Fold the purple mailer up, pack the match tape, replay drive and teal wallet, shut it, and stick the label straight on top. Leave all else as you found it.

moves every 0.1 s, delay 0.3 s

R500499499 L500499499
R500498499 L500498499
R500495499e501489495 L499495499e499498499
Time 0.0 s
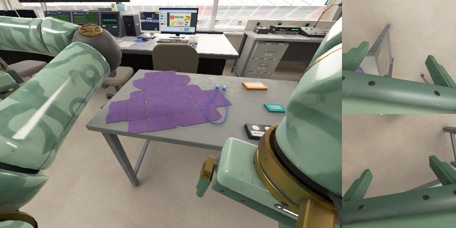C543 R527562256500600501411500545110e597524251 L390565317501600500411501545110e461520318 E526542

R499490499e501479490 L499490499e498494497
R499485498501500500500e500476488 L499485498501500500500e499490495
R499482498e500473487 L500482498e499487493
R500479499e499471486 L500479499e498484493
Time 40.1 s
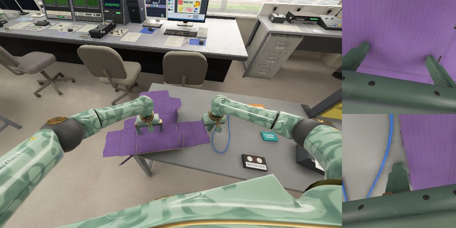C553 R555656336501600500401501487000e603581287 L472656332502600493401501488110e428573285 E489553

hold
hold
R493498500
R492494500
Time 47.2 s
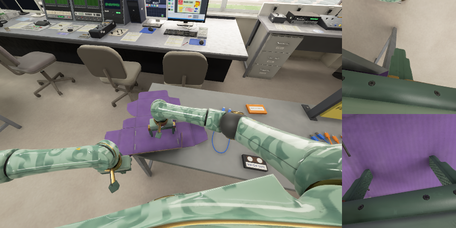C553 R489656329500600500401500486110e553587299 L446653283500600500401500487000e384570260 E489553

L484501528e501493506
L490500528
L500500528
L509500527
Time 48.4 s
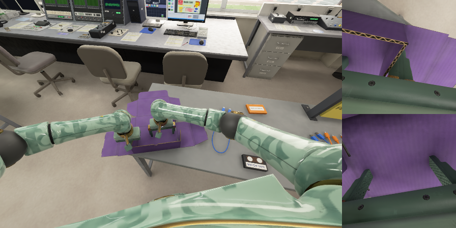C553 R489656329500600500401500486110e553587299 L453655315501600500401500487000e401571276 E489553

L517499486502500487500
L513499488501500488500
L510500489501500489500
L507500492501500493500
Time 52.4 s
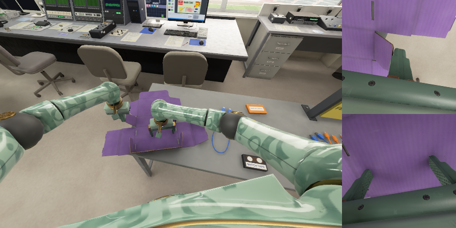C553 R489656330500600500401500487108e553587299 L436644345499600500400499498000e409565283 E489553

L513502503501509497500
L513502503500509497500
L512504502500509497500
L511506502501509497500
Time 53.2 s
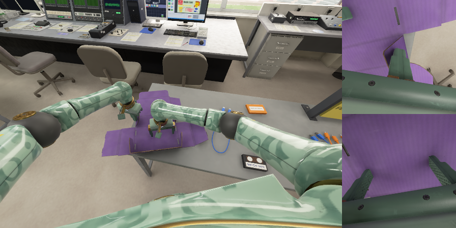C553 R489656329500600500401500487108e553587299 L451645346506600501406505535000e417567285 E489553

L510517502502518496500
L506515501502518498500
L504511502503518499500
L502508502503517500500
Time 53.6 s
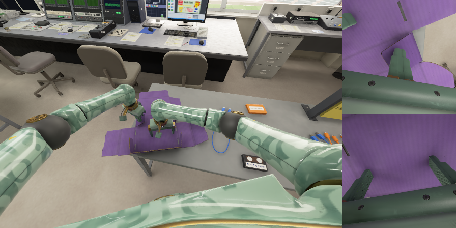C553 R489656329500600500401500487108e553587299 L457651347512599501418510556000e423572284 E489553

L500504501502510501500
hold
hold
L499501501499500500500
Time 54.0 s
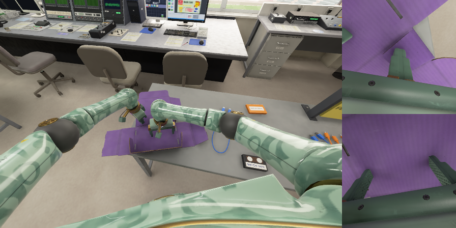C553 R489656329500600500401500487108e553587299 L459655347514599502435508575000e426574284 E489553

hold
hold
hold
hold
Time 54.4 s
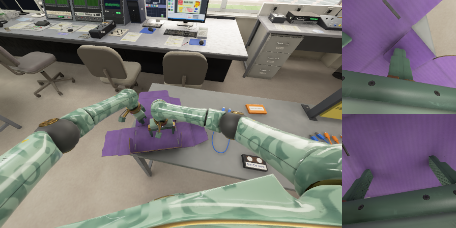C553 R489656329500600500401500487108e553587299 L459655347513599502436507576000e426574284 E489553

hold
L499502502
hold
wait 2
L495488504500508501500
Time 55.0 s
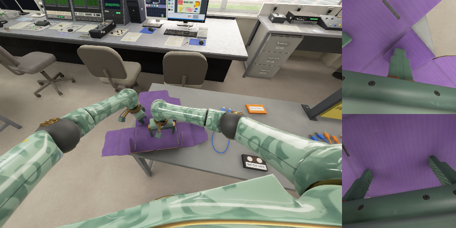C553 R489656329500600500401500487108e553587299 L458655347513599501435508576000e426574284 E489553

L488476506499516503500
L477476503499519504500e485484504
L467484497499519504500e475488499
L464492493498519504500e476493496
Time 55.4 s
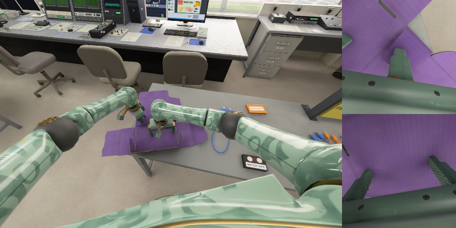C553 R489656329500600500401500487108e553587299 L457651348512599500442507581000e426573285 E489553

L468500493498519504540
L482509496498518504540
L496516499499517503540
L510520502499511502540
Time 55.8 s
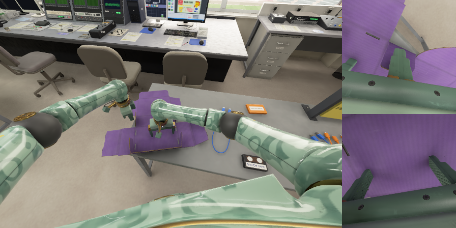C553 R489656329500600500401500487108e553587299 L442645346504600496471505596016e415568284 E489553

L517521502500503501540
L514511498500500500530
L506497494500500500500
L502485492499500500500
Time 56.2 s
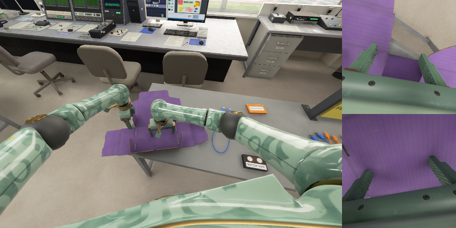C553 R489656329500600500401500487108e553587299 L443652346500600494487506599094e421570285 E489553

L501477492498500500500
L501473490496500499500
L501474487493500499500
L502477483492500499500
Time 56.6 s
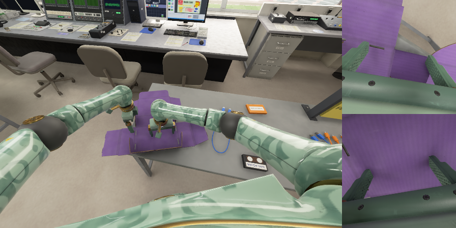C553 R489656329500600500401500487109e553587299 L446647342500600494487506599110e417569284 E489553

L503482478493500499500
L502488476495499499500
L502494476e482493493
L503498475498500500500
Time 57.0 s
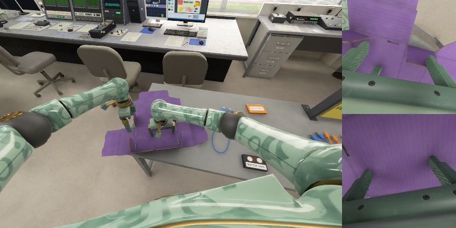C553 R489656329500600500401500487109e553587299 L447637334501599485488515598110e410565283 E489553

L503500476498500500500
L503503478
L503507482501500500500
L501510490508500501500
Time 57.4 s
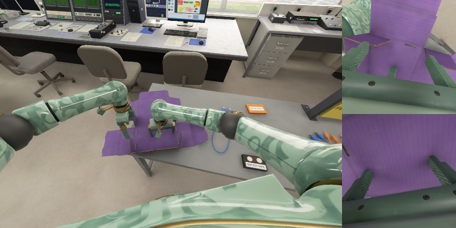C553 R489656329500600500401500487109e553587299 L449635323502598482487518598110e402563280 E489553

R501508499 L500510497513500501500
R501501499 L500506500509500501500
R501492499500500499468 L500507500503500501477
R500482500 L499510501
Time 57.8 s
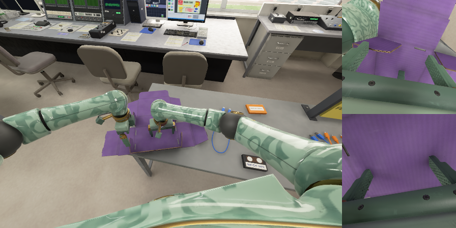C553 R489656329500600500401500487109e553587299 L449638318500600491487509599110e398565277 E489553

R501475501500500500460 L499510501502500500471
R503473500500500500467 L500510500503500500500
R505471501500500500460 L500508501503500501487
R511466503499500500466 L500508500503500501500
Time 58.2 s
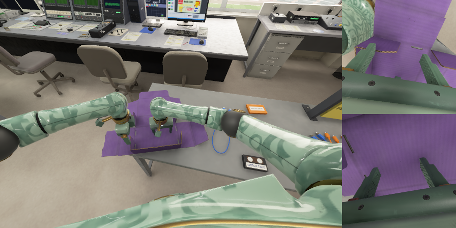C553 R489649329500600500401500487055e555585300 L449639318500600495487505599069e397565274 E489553

R498510499500500500500 L500500501500500500507
L500500502500500500500
L499501501
hold
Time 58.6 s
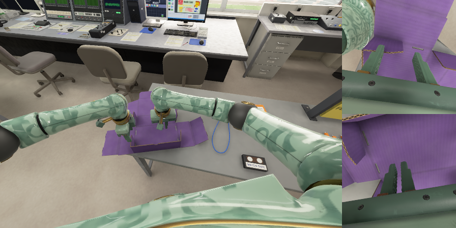C553 R492639330499600501401500487009e560581304 L449639318501600496487504599056e397566274 E489553

hold
hold
hold
R499500500500500500540 L500494500500500500503
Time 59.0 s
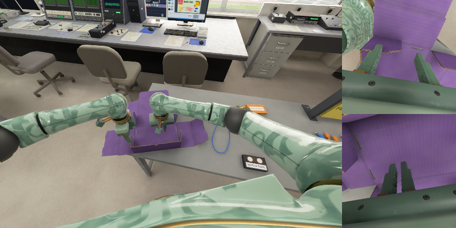C553 R490645329500600501401500487009e557584302 L449639319501600496487504599063e397566274 E489553

R500499499500500500540 L500488502501500500524
R500498499500500500540 L499490517502500501500
R500498500500500500540 L498494533502500501523
R500499500500500500540 L498496544503500500500
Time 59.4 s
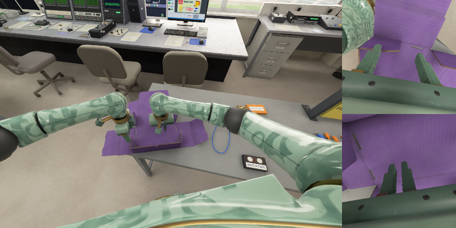C553 R490645329500600501401500487027e557584301 L449637319501600496487504599081e397565274 E489553

R500502500500500500529 L496498550504500501500
R500510500 L495508547504500501500
R500518500 L496519540504500500500
R500519500499501500500 L498531523503500500500
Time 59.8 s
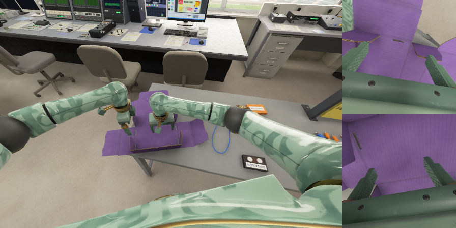C553 R490645329500600501401500487109e557583301 L448635337500600500487500599110e406564281 E489553

R500518501 L499538508
R500519500 L500535500
R500519499 L500528497
R500512500 L501513494
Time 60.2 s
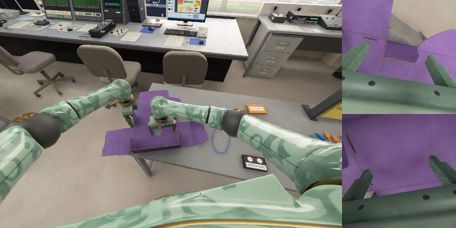C553 R490652329500600500401500487109e555586300 L447645348500600503487497599110e416568284 E489553

L501503492499501500500
L500500495
L500500498
hold
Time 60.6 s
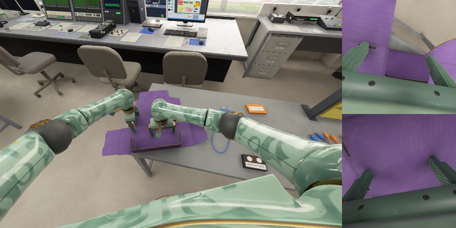C553 R489656330500600500401500487109e553587299 L447654346499600503488497599110e420574283 E489553

hold
L501487496496500500500
L501473492493500499500
L501469488492500499500
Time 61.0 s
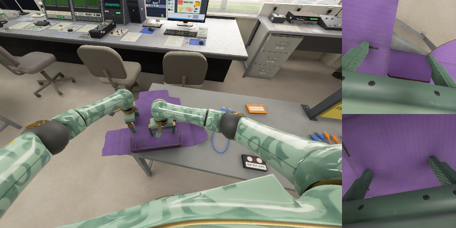C553 R489656330500600500401500487109e553587299 L447654346499600503488497599110e419573282 E489553

L502471485491500499500e489483504
L503477480489500499500
L503482476490500499500
L503490474493500499500
